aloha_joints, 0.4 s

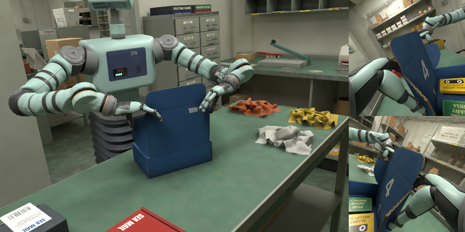R joints 48 58 -36 94 122 -53 -3, 534 -149 196, -3 54 -84, 67 63 38, 81, tips 12 -10 103, 17 88 105, 3 90 105. L joints 56 35 -28 74 124 -77 -7, 562 72 196, -16 -51 -84, -50 78 -38, 81, tips 12 11 103, 18 -89 104, 3 -90 105. Torso joints 300. Base. Camera 1337 -525 510, -81 49 -32, 53 84 -7
[0.978, 0.619, -0.486, 1.284, 2.157, -1.346, -0.115, 1.00, 0.012, 0.011, 0.103, 0.018, -0.089, 0.104, 0.003, -0.090, 0.105, 0.841, 1.010, -0.634, 1.638, 2.133, -0.917, -0.051, 1.00, 0.012, -0.010, 0.103, 0.017, 0.088, 0.105, 0.003, 0.090, 0.105, 0.300, 0.000, 0.000, 0.000]

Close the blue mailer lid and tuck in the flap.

[0.922, 0.614, -0.502, 1.425, 2.045, -1.222, -0.032, 1.00, 0.013, 0.010, 0.103, 0.018, -0.089, 0.104, 0.003, -0.090, 0.105, 0.837, 1.007, -0.680, 1.739, 1.971, -0.783, 0.076, 1.00, 0.012, -0.010, 0.104, 0.017, 0.089, 0.105, 0.003, 0.090, 0.105, 0.300, 0.000, 0.000, 0.000]
